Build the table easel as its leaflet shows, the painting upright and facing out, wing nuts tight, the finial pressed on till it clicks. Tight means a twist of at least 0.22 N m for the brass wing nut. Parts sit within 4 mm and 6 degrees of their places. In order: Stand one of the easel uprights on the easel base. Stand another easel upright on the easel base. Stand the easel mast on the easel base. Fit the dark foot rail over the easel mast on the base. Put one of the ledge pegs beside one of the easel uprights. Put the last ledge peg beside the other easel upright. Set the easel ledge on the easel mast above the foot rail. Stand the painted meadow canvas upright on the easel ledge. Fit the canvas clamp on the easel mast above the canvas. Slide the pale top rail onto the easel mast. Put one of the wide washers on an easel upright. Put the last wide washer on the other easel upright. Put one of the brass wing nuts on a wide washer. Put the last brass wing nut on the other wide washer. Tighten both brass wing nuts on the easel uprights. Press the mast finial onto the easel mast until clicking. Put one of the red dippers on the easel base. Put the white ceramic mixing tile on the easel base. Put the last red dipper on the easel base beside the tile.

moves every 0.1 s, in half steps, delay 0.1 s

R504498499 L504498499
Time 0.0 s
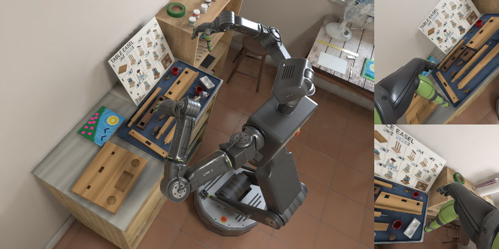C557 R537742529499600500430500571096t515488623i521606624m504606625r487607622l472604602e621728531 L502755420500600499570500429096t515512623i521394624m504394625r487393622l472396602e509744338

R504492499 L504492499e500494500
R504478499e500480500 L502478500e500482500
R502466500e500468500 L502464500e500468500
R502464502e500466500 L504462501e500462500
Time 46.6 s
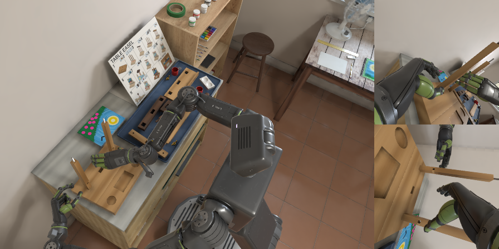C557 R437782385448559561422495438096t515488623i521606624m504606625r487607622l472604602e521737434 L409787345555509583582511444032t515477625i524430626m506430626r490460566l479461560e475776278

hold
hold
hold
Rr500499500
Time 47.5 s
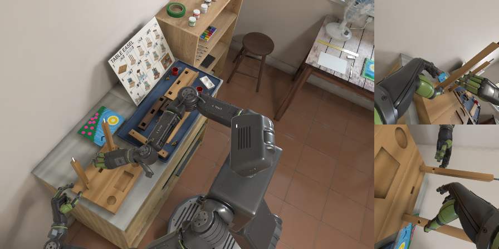C557 R437782385448559561422495438096t515488623i523606624m506606625r489546596l477553600e521737434 L409787345555509583582511444032t515477625i524430626m506429626r490460566l479461560e475776278

Rr501498482l501495474
Rl500501493
R504498501t500504501i500494501m500495500r500501495l501500495
R515500510501494496500t500512501i500485501m500488500
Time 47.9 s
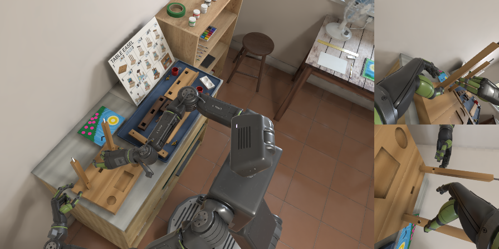C557 R437782385448559561422495438096t515488623i523605624m506606625r490539568l478538563e521737434 L409787345555509583582511444032t515477625i524430626m506429626r490460566l479461560e475776278

R529504522501484490500t500512501i501486501m500488500
R539504535502478484500t500513500i501489500m500488500
R546506542502474482500t500512500i500489500m500488500
R550508544502472482500t500513500i500489500m500488500
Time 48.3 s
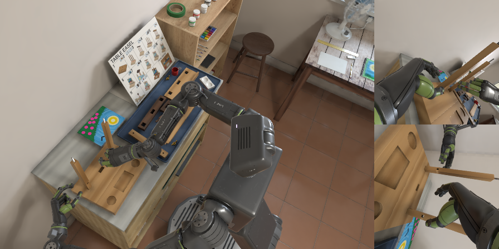C557 R443783390446563555431503428071t515503624i524588626m506591625r490541566l479539559e528733445 L409787345555509583582511444032t515477625i524430626m506429626r490460566l479461560e475776278

R550508544501472480500t500513500i500489500m500488500
R550508544501470478500t500511500i500494500m500488500e548454546
R550508546503470477500t500508500i500494500m500495500
R550508546503472479500t500502500m500496500
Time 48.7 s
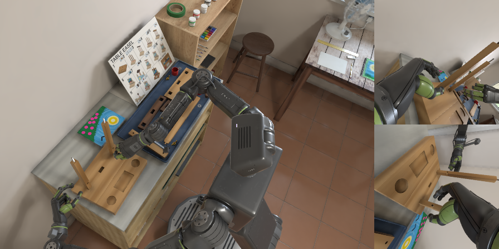C557 R453786400445571544450514415042t515519624i524576626m506575625r490541566l479539559e539725456 L409787345555509583582511444032t515477625i524430626m506429626r490460566l479461560e475776278

R550510546501472480500
R550508546501470478500t500510498i499494499m500493498r500500498l500501499
R548508546501470478500t500504499i500497499m500498499r500499500l500501500
R548508544503472479500t500499500i500501500m500501500r500500501
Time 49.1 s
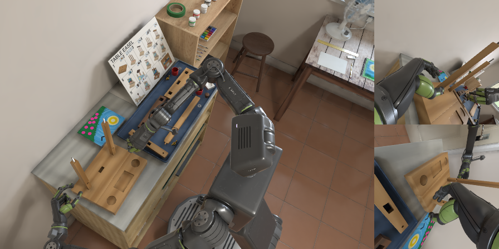C557 R464788409448579533473522406030t515525624i523570625m506570624r490540565l479539559e549717462 L409787345555509583582511444032t515477625i524430626m506429626r490460566l479461560e475776278

R550510544503472479500l500500501
R550510544501470478500t500497501
R550508544501468478500
R548508542503470479500
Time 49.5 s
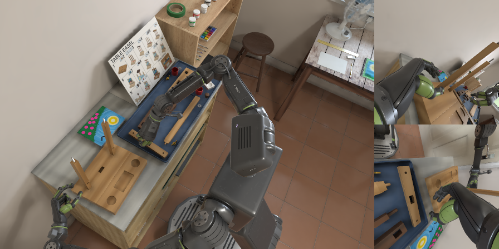C557 R475791419455586524498526403036t515521624i524572625m506572625r490540566l478539560e557723468 L409787345555509583582511444032t515477625i524430626m506429626r490460566l479461560e475776278

R548510544503470479500
R548510542503470479500e511512507
R548510544503470477500e506504503
R548510544503470477500e502506502
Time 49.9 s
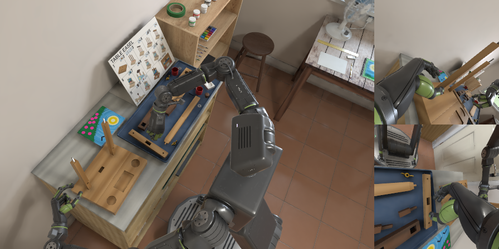C557 R486794428464592516525526407036t515521625i524572625m506572625r490540566l478539560e560725470 L409787345555509583582511444032t515477625i524430626m506429626r490460566l479461560e475776278

R548510544503470479500e502506502
R548510544503470479500e500502500
R548510544503472479500
R546508542503472479500
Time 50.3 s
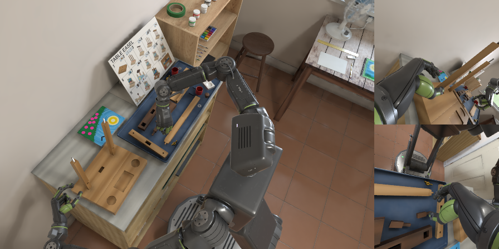C557 R496797438476597511550522416036t515521625i524572625m506572625r490540566l478539560e561726471 L409787345555509583582511444032t515477625i524430626m506429626r490460566l479461560e475776278

R548510542503470477500
R548512542503470477500
R546510542503470479500
R546510542503472479500e494498497
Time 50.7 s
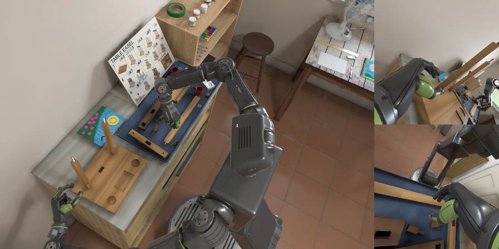C557 R507799448490599509570513430036t515521625i524572625m506572625r490540566l478539560e561728470 L409787345555509583582511444032t515477625i524430626m506429626r490460566l479461560e475776278

R546510540503472479500
R539508535502476482500
R532508526502480486500
R525504519503486490500
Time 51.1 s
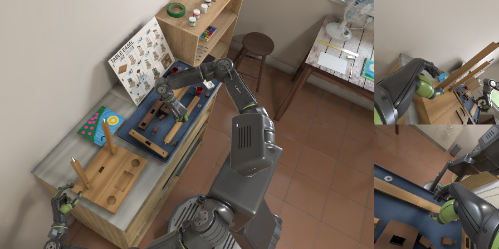C557 R516802456503600510584503445036t515521625i524572625m506572625r490540566l478539560e560729470 L409787345555509583582511444032t515477625i524430626m506429626r490460566l479461560e475776278

R518502512501490494500
R509500507
hold
hold
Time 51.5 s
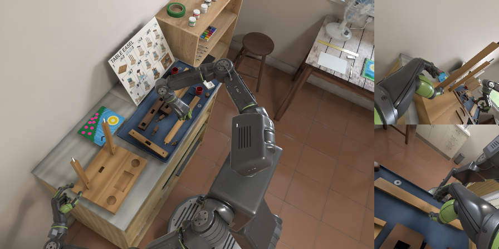C557 R519802458506599511587500451036t515521625i524572625m506572625r490540566l478539560e560729470 L409787345555509583582511444032t515477625i524430626m506429626r490460566l479461560e475776278

R502498500
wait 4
R502500500
hold
hold
hold
R506508503
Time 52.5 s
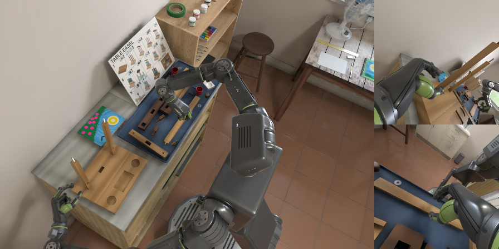C557 R519802458506599511587500451036t515521625i524572625m506572625r490540566l478539560e560729470 L409787345555509583582511444032t515477625i524430626m506429626r490460566l479461560e475776278

R511518511
R515528518
R515534520500500500500
R514532514e494512499
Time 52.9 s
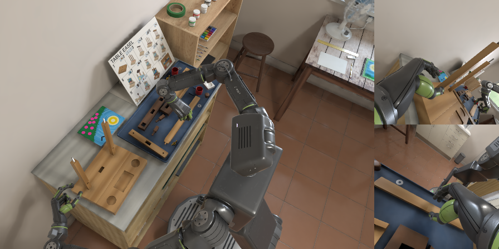C557 R521807461506599511587500451036t515521625i524572625m506572625r490540566l478539560e562732471 L409787345555509583582511444032t515477625i524430626m506429626r490460566l479461560e475776278

R509524509
R504520503500500500500
R504518501
R502510500
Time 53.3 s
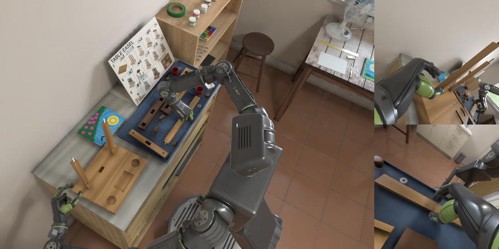C557 R522813463507599511587500451036t515521625i524572625m506572625r490540566l478539560e561734471 L409787345555509583582511444032t515477625i524430626m506429626r490460566l479461560e475776278

hold
Rm500500501
hold
Rt501509500i497493500m498500501
Rt501518499i498492500
Rt501518498i499488497m498494501
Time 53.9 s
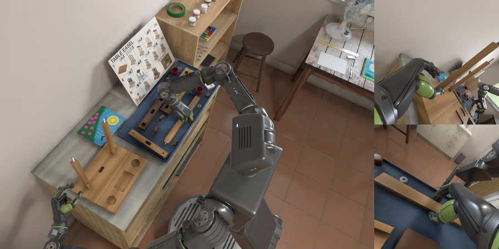C557 R522814463507599511587499451030t516525625i522569626m505572625r490540566l478539560e561734471 L409787345555509583582511444032t515477625i524430626m506429626r490460566l479461560e475776278

Rt501520496i500487496m499488496
Rt502524493m498488495
Rt501525493i499488497m499488495
Rt500525493
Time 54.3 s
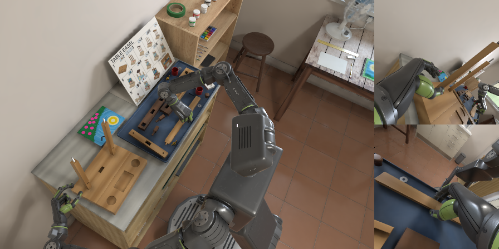C557 R522814463507599511587500451024t516529626i523569625m502569624r490540566l478539560e561734471 L409787345555509583582511444032t515477625i524430626m506429626r490460566l479461560e475776278

Rt499525493m501488495
Rt498525493
hold
hold
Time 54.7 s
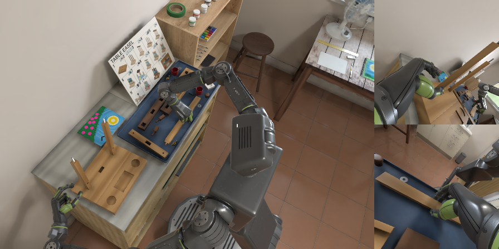C557 R522814463506599511587500451024t514530626i522569626m502569624r490540566l478539560e561734471 L409787345555509583582511444032t515477625i524430626m506429626r490460566l479461560e475776278

hold
R502490500
R502474500
R502460500
R502452500
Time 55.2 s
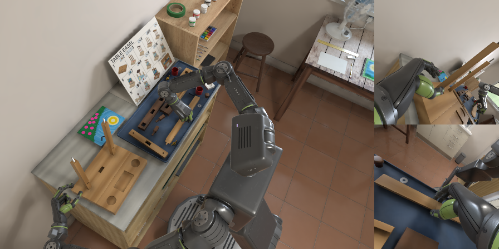C557 R522810463506599511587500451024t513529626i522568626m502569624r490540566l478539560e562732471 L409787346555509583582510444032t515477625i524430626m506429626r490460566l479461560e475776278

R502458500
R502472500
R502486500
R502494500
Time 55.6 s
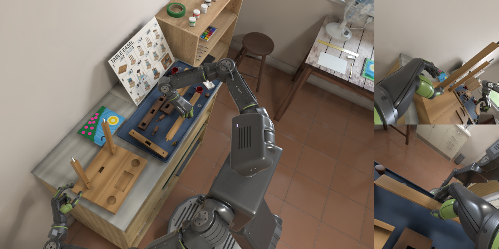C557 R522803463506599511587500451024t513529626i522568626m502569624r490540566l478539560e563729472 L409787345555509583582511444032t515477625i524430626m506429626r490460566l479461560e475776278

hold
hold
R497488478501506508500e506488501
R490478457502512516500e512478502
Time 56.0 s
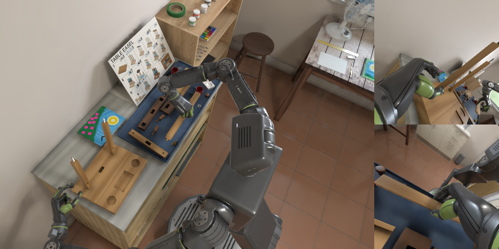C557 R521802461504599511586502449024t513529626i522568626m502569624r490540566l478539560e564728472 L409787346555509583582511444032t515477625i524430626m506429626r490460566l479461560e475776278

R484470442505514524500
R479468432506516527500
R476464426504518530500
R474462425502520530500
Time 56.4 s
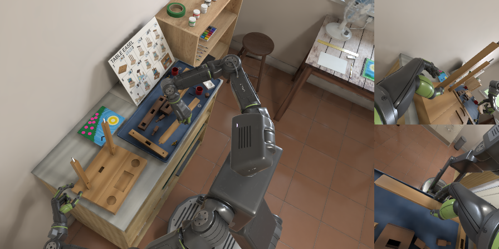C557 R516796447486598515577520440024t513529626i522568626m502569624r490540566l478539560e569724473 L409787345555509583582511444032t515477625i524430626m506429626r490460566l479461560e475776278

R470462425500520532500e508478499
R468462426500518532500e501474496
R466460426500516532500
R464460426500516532500
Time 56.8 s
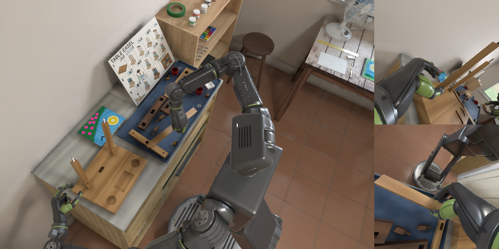C557 R508787431466592520561538430024t513529626i522568626m502569624r490540566l478539560e569719472 L409787346555509583582511444032t515477625i524430626m506429626r490460566l479461560e475776278

R462460428498516533500
R461460431496514533500e480478488
R459460431497514535500e476474485
R455462431497514535500e469474482
